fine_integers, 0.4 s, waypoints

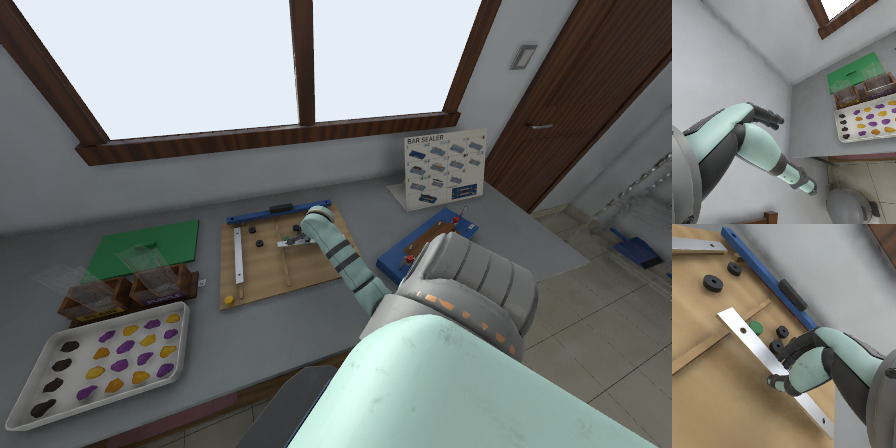R 440 -410 847, 2 3 -100, 84 -55 0, 17, tips 13 24 104, 19 54 105, 5 53 105. L 387 328 1344, 0 0 -100, -100 0 0, 81, tips 13 10 103, 18 -89 104, 3 -90 105. Base. Head -52 44. Camera 71 -64 1450, 40 -57 -72, -79 -62 4
44013,-40975,84733,-27462,-14807,-481,1660,1280,2448,10400,1923,5389,10513,479,5347,10510,38721,32818,134403,22205,-22216,17,8060,1270,1036,10330,1783,-8907,10425,344,-8956,10524,0,0,0,-9060,7674

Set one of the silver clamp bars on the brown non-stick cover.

37903,-45161,87961,-27234,-15833,-416,158,1530,4541,9647,1845,4350,10208,486,4347,10104,38677,32845,134408,22210,-22221,31,8060,1270,1036,10330,1783,-8907,10425,344,-8956,10524,0,3,0,-9058,7674
